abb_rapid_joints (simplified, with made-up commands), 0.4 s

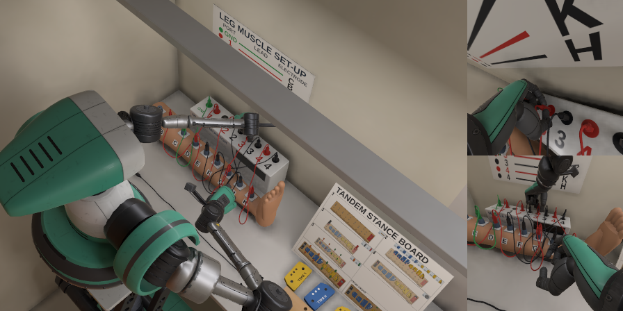R joints 42 50 -88 123 -5 -52 113, 372 -20 954, 13 50 -86, 99 -7 11, 11, tips 17 28 106, 17 66 107, 6 44 74, -10 40 66, -21 39 59. L joints 65 -2 -72 37 22 -79 91, 632 74 963, 0 1 -100, -68 -73 -1, 0, tips 17 -34 107, 19 -56 108, 6 -44 68, -10 -40 61, -21 -40 55. Torso joints 417. Base. Camera -264 -632 2420, 44 38 -81, 71 -70 6
T_ROB_R: MoveAbsJ [42.0,50.3,-87.6,123.3,-5.4,-52.1,112.7], v10, fine, tool0;
T_ROB_R: g_MoveTo 11.3;
T_ROB_R: Set_thumb [17.2,28.3,106.4];
T_ROB_R: Set_index [17.4,65.8,107.5];
T_ROB_R: Set_middle [6.3,43.6,73.9];
T_ROB_R: Set_ring [-10.2,40.2,65.7];
T_ROB_R: Set_little [-21.5,39.4,59.1];
T_ROB_L: MoveAbsJ [65.1,-2.3,-72.1,36.6,22.2,-78.9,91.3], v10, fine, tool0;
T_ROB_L: g_MoveTo 0.3;
T_ROB_L: Set_thumb [17.1,-34.5,106.6];
T_ROB_L: Set_index [18.9,-56.1,108.5];
T_ROB_L: Set_middle [6.0,-43.6,67.7];
T_ROB_L: Set_ring [-9.5,-39.5,60.5];
T_ROB_L: Set_little [-21.1,-40.0,54.7];
Set_torso [417.3];
Set_base [0.0,0.0,0.0];

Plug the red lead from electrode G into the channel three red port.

T_ROB_R: MoveAbsJ [42.1,50.2,-87.6,123.0,-5.2,-51.9,112.6], v10, fine, tool0;
T_ROB_R: g_MoveTo 11.2;
T_ROB_R: Set_thumb [17.2,27.6,106.3];
T_ROB_R: Set_index [17.6,66.0,107.3];
T_ROB_R: Set_middle [6.3,43.7,74.1];
T_ROB_R: Set_ring [-10.2,40.2,65.3];
T_ROB_R: Set_little [-20.9,39.6,58.2];
T_ROB_L: MoveAbsJ [64.8,-3.7,-72.2,33.5,22.0,-77.1,91.1], v40, fine, tool0;
T_ROB_L: g_MoveTo 0.0;
T_ROB_L: Set_thumb [21.2,-59.6,89.6];
T_ROB_L: Set_index [23.6,-33.4,90.8];
T_ROB_L: Set_middle [6.1,-43.6,63.3];
T_ROB_L: Set_ring [-9.5,-40.5,57.2];
T_ROB_L: Set_little [-21.1,-40.6,52.3];
